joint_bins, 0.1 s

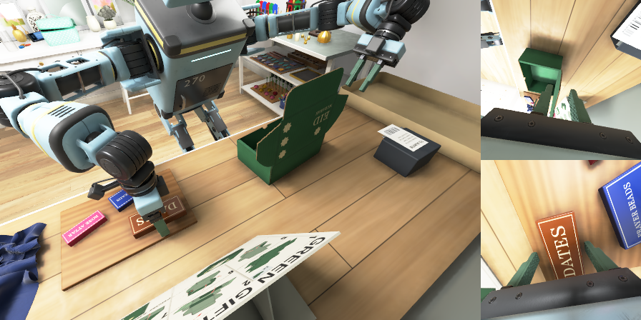R joints 139 66 -112 97 -85 81 -52, 522 -418 26, 0 1 -100, -99 15 0, 88. L joints 138 36 -89 64 -54 87 -60, 630 193 216, -3 -55 -84, 100 -3 -1, 32. Torso joints 294. Base. Camera 888 -439 503, -57 44 -69, 63 77 -2

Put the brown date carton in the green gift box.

128 128 128 128 128 128 128 197 128 128 128 128 128 128 128 74 128 128 128 128
